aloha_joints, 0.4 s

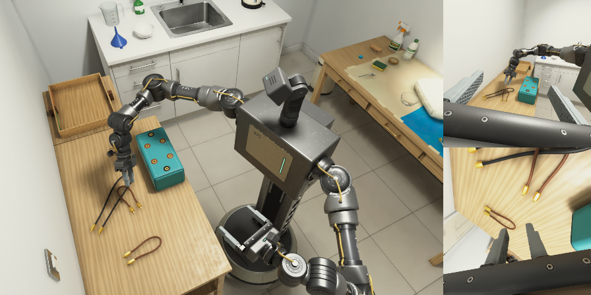R joints 72 68 -79 90 -58 15 -11, 544 -424 179, 27 48 -83, -76 -43 -49, 30. L joints 60 49 -22 120 -51 31 -99, 454 146 552, 2 -100 -7, -98 -1 -19, 110. Torso joints 833. Base. Camera 795 397 1428, -44 -43 -78, -73 68 4
[1.054, 0.858, -0.380, 2.096, -0.885, 0.544, -1.736, 1.00, 1.256, 1.186, -1.386, 1.566, -1.010, 0.261, -0.196, 0.27, 0.833, 0.000, 0.000, 0.000]

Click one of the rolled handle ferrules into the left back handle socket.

[1.054, 0.858, -0.379, 2.096, -0.884, 0.545, -1.736, 1.00, 1.225, 0.899, -1.436, 1.133, -1.142, 0.313, 0.061, 0.27, 0.833, 0.000, 0.000, 0.000]
